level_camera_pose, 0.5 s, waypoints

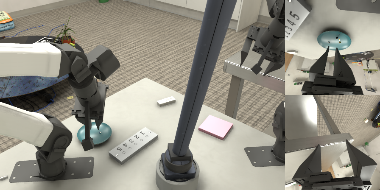R 351 420 792, -5 85 53, -91 -26 33, 75. L -137 503 608, 3 87 50, -100 0 6, 20. Camera 540, 0 55 84, 100 0 0
R588605448495585553409474533075 L466626402503587550400500506020

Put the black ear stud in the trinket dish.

L466610397504587550400500507020
